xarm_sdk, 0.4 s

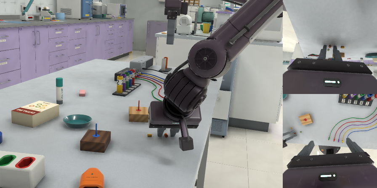R 549 -49 223, 0 0 -100, 0 -100 0, 110. L 537 224 16, 15 -69 -70, 98 21 0, 22. Camera 532 974 313, 9 -96 -26, -99 -11 5
right.set_servo_cartesian([548.9, -49.3, 222.8, 179.8, 0.1, 0.0])
right.set_gripper_position(850)
left.set_servo_cartesian([536.7, 223.8, 15.6, -179.9, 45.2, 102.3])
left.set_gripper_position(167)

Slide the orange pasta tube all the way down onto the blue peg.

right.set_servo_cartesian([549.2, -49.3, 222.8, 179.9, 0.1, 0.0])
left.set_servo_cartesian([537.0, 223.9, 15.0, -179.9, 45.2, 102.4])
left.set_gripper_position(55)
